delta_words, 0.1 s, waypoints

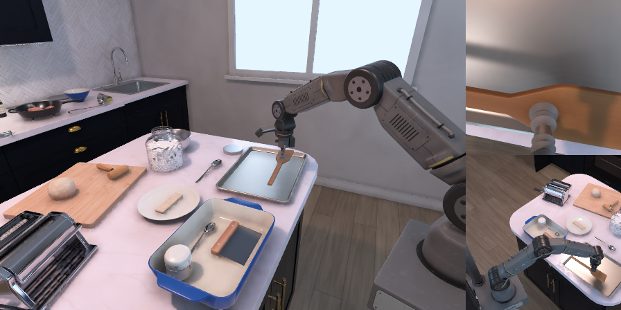R 181 480 961, 0 100 0, -7 0 100, 0. Base. Camera 542, -1 43 90, 100 2 0

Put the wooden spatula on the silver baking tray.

R right 15 down 40 away 20 cw 1 B500500500
